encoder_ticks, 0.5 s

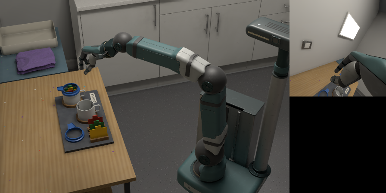R joints 83 -3 91 39 25, 157 -536 512, 30 -29 -91, -22 -95 23, 5, tips 15 32 124, 15 61 126, 6 44 75. Torso joints 591. Base. Camera 1169 506 1496, -63 -46 -62, -58 81 -2
2989,2009,3080,2488,2335,5,15,32,124,15,61,126,6,44,75,591,0,0,2048

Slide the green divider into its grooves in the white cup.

3047,2068,3218,2324,2403,6,15,32,124,16,61,125,6,44,75,591,0,0,2048
